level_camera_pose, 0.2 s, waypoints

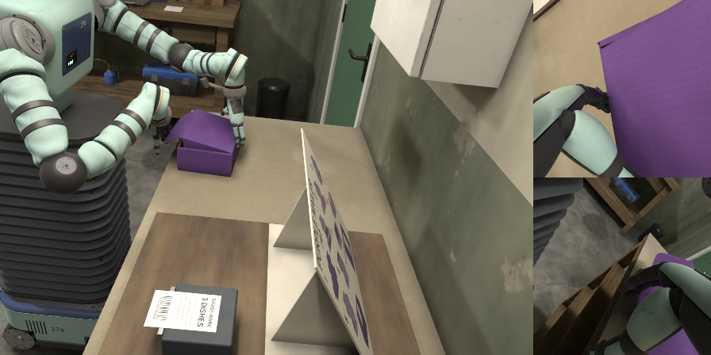R -245 603 1105, 0 100 -1, 7 1 100, 66, tips 12 0 104, 18 79 105, 6 79 105. L -52 567 1173, -17 85 50, -46 -52 72, 81, tips 13 19 99, 14 -101 97, 3 -98 101. Base. Camera 657, 5 53 85, 99 -10 0
R439651526500600499507501600066t500500500i500500500m500500500 L487642543483585550454448572081t500500500i500500500m500500500 B500500500

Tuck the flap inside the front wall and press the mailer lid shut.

R444644526500600500508500600066m497500500 L487642543483585551455448572081t500501499i504505503m500500499
